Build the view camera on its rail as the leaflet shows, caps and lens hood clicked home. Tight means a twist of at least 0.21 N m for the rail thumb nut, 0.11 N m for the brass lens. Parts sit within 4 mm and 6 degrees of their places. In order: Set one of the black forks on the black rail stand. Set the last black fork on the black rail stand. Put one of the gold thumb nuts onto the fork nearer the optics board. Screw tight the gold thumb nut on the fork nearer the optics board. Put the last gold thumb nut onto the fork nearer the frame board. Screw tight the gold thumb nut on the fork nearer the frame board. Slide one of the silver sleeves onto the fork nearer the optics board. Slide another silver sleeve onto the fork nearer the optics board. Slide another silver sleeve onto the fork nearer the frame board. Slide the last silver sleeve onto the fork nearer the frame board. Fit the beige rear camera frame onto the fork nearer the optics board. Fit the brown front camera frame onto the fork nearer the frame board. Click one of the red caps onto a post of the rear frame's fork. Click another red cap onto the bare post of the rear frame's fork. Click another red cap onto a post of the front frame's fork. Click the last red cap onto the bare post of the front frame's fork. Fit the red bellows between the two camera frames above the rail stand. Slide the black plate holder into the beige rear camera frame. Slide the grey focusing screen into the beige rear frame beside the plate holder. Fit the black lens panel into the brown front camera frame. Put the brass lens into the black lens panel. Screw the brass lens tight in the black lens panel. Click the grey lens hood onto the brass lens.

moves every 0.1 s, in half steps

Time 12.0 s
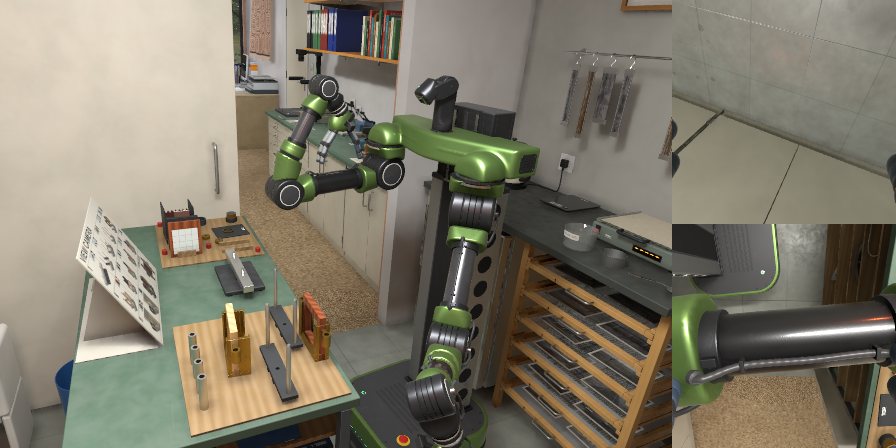C522 R508596637500600500412500452126t500425646i512574647m488574647e464619614 L556709405487588454586533539126t500575645i512426647m488426647e577681500

R501500503 L501498503
R501498503 L501494503
R501492503e500496500 L501490503e498490499
R500484504e500486500 L501480503e498482499
R500474504e499478502 L501472503e498472499
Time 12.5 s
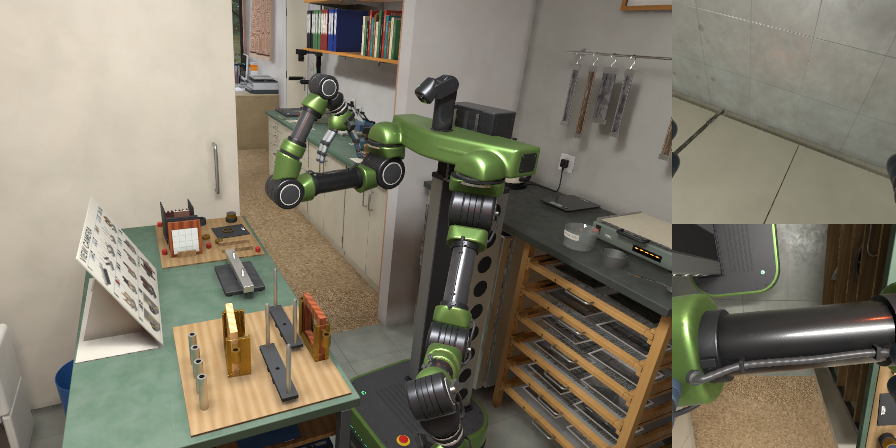C522 R508595637500600500412500452126t500425646i512574647m488574647e465618613 L556708405487588454586533539126t500575645i512426647m488426647e577679500

R502466505e500468500 L501462503e498464499
R501456503e500460500 L501454503e498454499
R501446503e500450500 L500444500e499446497
R501438503e500442500 L500436500e497442497
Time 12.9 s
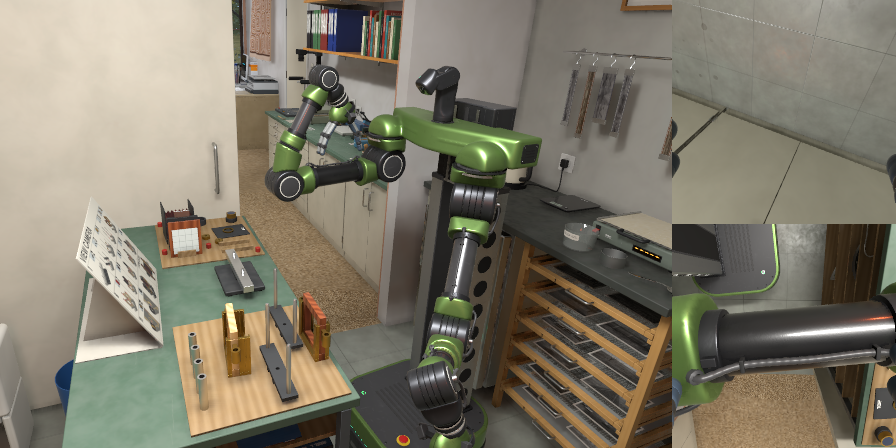C522 R508588637500600500412500452126t500425646i512574647m488574647e465611613 L556701405487588454586533539126t500575645i512426647m488426647e577673500

R501436503e500440500 L501434503e497442497
R500438504e500442500 L501436503e499444497
R500444504e500448500 L501442503e498446499
R502448505e500450500 L501444503e498446499
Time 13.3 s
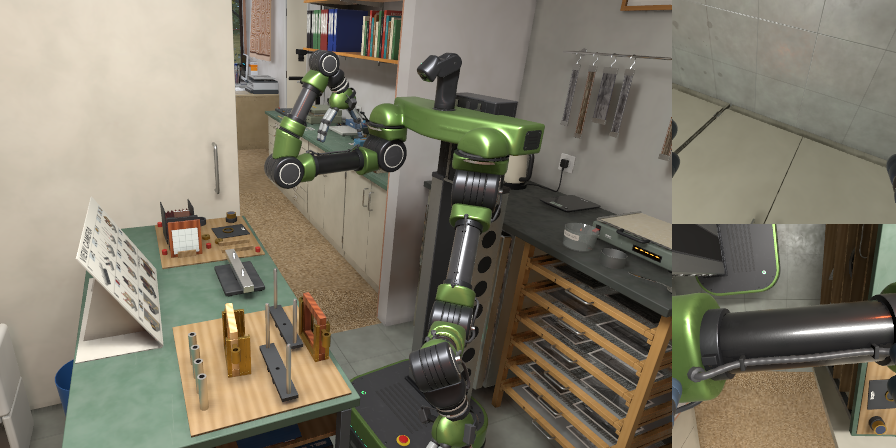C522 R508577637500600500412500452126t500425646i512574647m488574647e464601613 L556690404487588454586533539126t500575645i512426647m488426647e577663500

R503448503e500452500 L501446503e498446499
R503446503e500450500 L501444503e498446499
R501448503e500452500 L501446503e498448499
R501450503e500454500 L501448503e498448499
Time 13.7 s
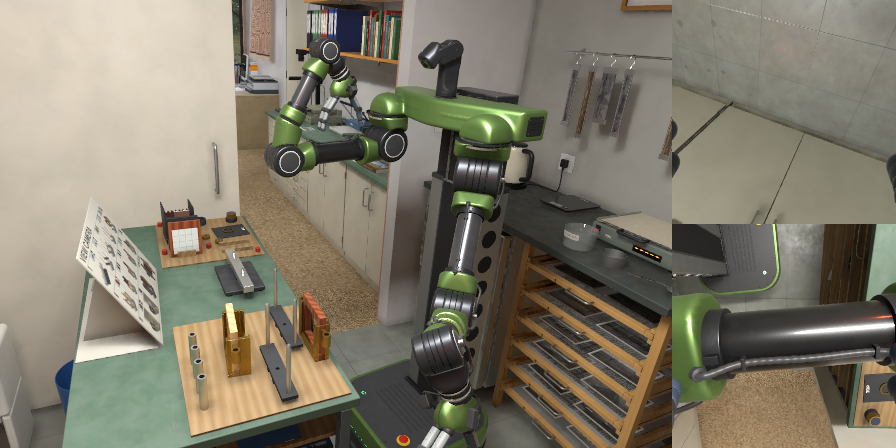C522 R508568637500600500412500452126t500425646i512574647m488574647e464592613 L556681404487588454586533539126t500575645i512426647m488426647e577654500

R500448504e500452500 L501446503e498448499
R500448504e500452500 L501446503e498448499
R500448504e500452500 L501446503e498448499
R501450503e500454500 L501448503e498448499
